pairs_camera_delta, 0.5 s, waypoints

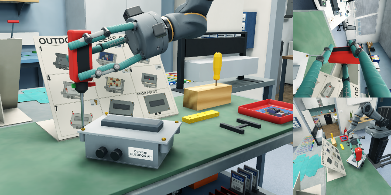R -144 -80 640, -85 37 -38, 4 -67 -74, 59. Camera 314, 1 -97 -24

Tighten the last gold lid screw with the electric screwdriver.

position x=+0 y=-10 z=-1 rotation rx=+0.2 ry=-4.2 rz=-2.3 grip=-14
